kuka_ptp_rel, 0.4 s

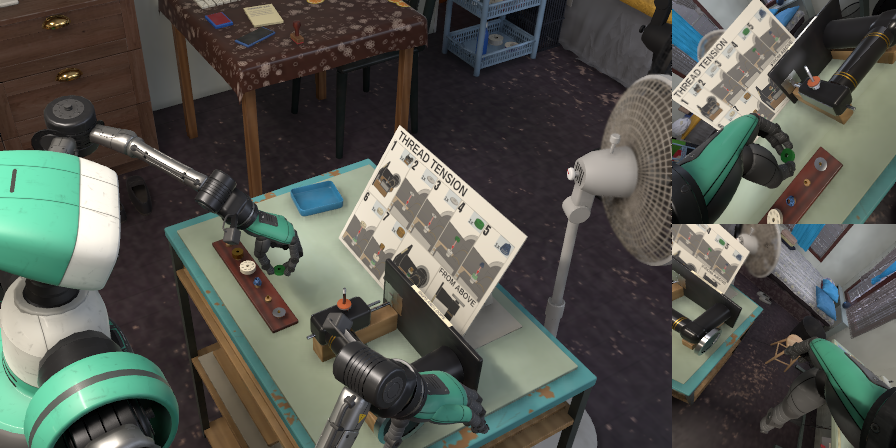R joints 14 83 38 110 87 -98 16, 407 -436 350, 0 0 -100, 100 0 0, 96, tips 15 -12 123, 21 106 124, 4 106 125, -13 107 122, -28 104 102. L joints 114 62 -108 127 65 -57 54, 475 140 134, 0 -1 -100, -94 33 -1, 15, tips 15 -31 124, 24 -62 125, 7 -61 125, -10 -43 56, -22 -42 51. Torso joints 234. Base. Camera -6 -906 1222, 38 66 -65, 87 -50 0

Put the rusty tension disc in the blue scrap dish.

R: PTP_REL {A1 -0.05, A2 -0.02, A3 -0.05, A4 -0.04, A5 -0.04, A6 0.06, A7 -0.04}
L: PTP_REL {A1 -6.08, A2 5.41, A3 -3.14, A4 1.59, A5 -8.49, A6 5.06, A7 -0.19}
L: GRIP(0.1)
L: SET_thumb({thumb_x 0.0, thumb_y 1.0, thumb_z 0.5})
L: SET_middle({middle_x 0.1, middle_y -1.6, middle_z 0.6})
L: SET_little({little_x -0.4, little_y 0.1, little_z 1.1})
